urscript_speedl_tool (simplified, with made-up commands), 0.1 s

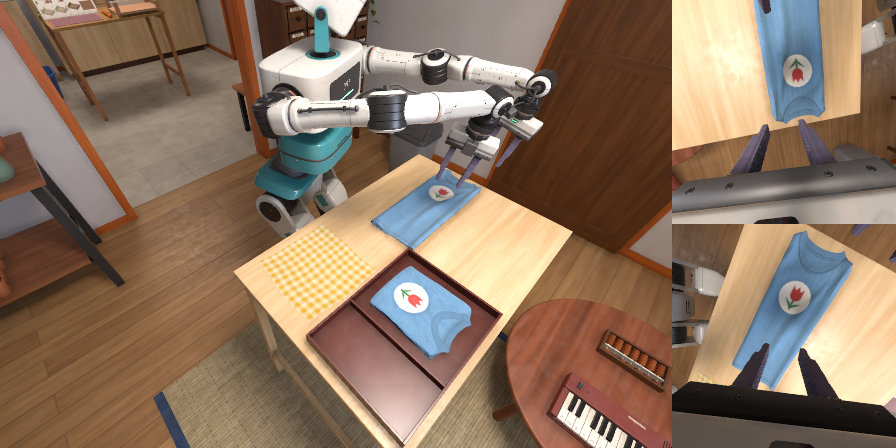R 352 588 762, -16 98 8, 89 17 -43, 54. L 523 587 882, -12 98 13, -68 -18 71, 54. Base. Camera 1504, 0 72 70, 100 -1 0

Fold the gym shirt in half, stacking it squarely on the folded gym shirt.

right: speedl(in_tool([0.000, 0.012, 0.009, 0.00, 0.05, 0.27]), a=5)
right: rq_move(147)
left: speedl(in_tool([0.012, 0.020, 0.015, 0.06, -0.03, -0.17]), a=5)
left: rq_move(148)
set_base([0.000, 0.000, 0.00])
